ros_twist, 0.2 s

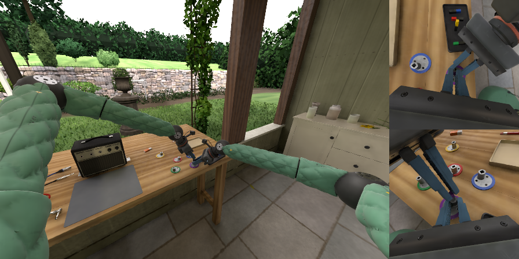R 795 266 20, -7 77 -63, 100 8 0, 17. L 793 280 59, 33 -38 -87, -75 -66 0, 7. Camera 150 36 533, 87 32 -39, 34 -94 0

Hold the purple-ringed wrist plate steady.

right_twist: {linear: {x: 0.000, y: 0.000, z: 0.000}, angular: {x: 0.00, y: 0.00, z: 0.00}}
right_gripper: {position: 0.000}
left_twist: {linear: {x: 0.000, y: 0.002, z: -0.022}, angular: {x: 0.00, y: 0.00, z: 0.00}}
left_gripper: {position: 0.000}
